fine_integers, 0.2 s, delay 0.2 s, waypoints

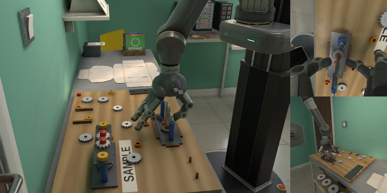R 525 86 72, 0 0 -100, 95 -31 0, 37, tips 0 -31 159, 30 110 169, 0 29 161, -30 112 167. Base. Camera 1016 761 555, -46 -78 -43, -86 51 0
52508,8597,7174,-25424,-18412,-22,3686,0,-3123,15870,3034,11016,16851,0,2892,16064,-3034,11211,16745,0,0,0

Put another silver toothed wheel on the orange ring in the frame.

52859,7313,14537,-25532,-18317,-33,4937,0,-3789,15896,3034,12524,15579,0,3496,16053,-3034,12261,15952,46,0,-1
